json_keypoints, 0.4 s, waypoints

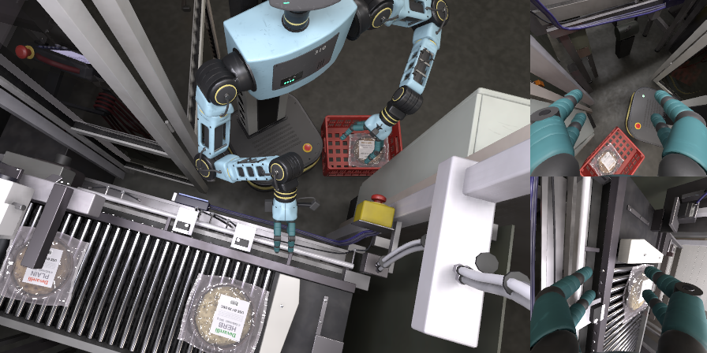R 492 -273 976, 65 -37 -66, 57 -35 75, 68, tips 19 -42 131, 19 42 131, -19 42 131, -19 -42 131. L 347 107 841, 11 -62 -77, -96 -26 8, 95, tips 18 55 131, 19 -56 131, -19 -55 131, -19 55 131. Camera 525 -363 2010, -20 12 -97, 49 87 1
{"right": {"points": [413.8, -228.9, 1055.4, 466.9, -258.0, 942.9, 516.6, -288.6, 1008.6], "thumb": [18.6, -42.2, 131.1], "index": [18.6, 41.9, 131.2], "middle": [-18.6, 42.1, 131.2], "ring": [-18.6, -42.0, 131.1]}, "left": {"points": [333.8, 181.7, 934.3, 291.4, 91.9, 845.9, 401.7, 121.8, 836.8], "thumb": [18.5, 55.3, 131.1], "index": [18.6, -55.5, 131.1], "middle": [-18.6, -55.5, 131.4], "ring": [-18.6, 55.3, 131.2]}}

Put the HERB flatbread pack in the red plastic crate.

{"right": {"points": [432.4, -343.6, 1069.6, 477.0, -374.5, 953.8, 528.9, -408.5, 1016.5], "thumb": [18.6, -41.5, 131.1], "index": [18.6, 42.1, 131.2], "middle": [-18.6, 42.4, 131.2], "ring": [-18.6, -42.3, 131.1]}, "left": {"points": [314.8, 200.2, 908.0, 282.3, 97.7, 829.8, 394.3, 117.7, 840.6], "thumb": [18.4, 55.4, 131.0], "index": [18.6, -54.9, 131.3], "middle": [-18.6, -55.3, 131.7], "ring": [-18.6, 55.1, 131.4]}}
